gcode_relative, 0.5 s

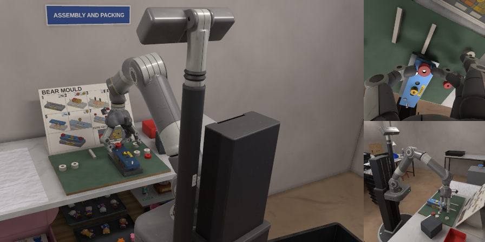R 627 -81 67, 0 0 -100, 12 -99 0, 31, tips 0 -29 157, 30 95 176, 0 25 160, -30 99 175. Base. Camera -639 730 812, 67 -63 -38, -66 -75 6

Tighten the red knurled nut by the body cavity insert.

G91 G1 X0.6 Y0.7 Z-0.1 A-0.1 B0.0 C58.4 S35.3
M100 (thumb) 0.0 1.3 -0.1
M100 (index) 0.0 24.4 -14.6
M100 (middle) 0.0 1.2 0.3
M100 (ring) 0.0 17.1 -10.6
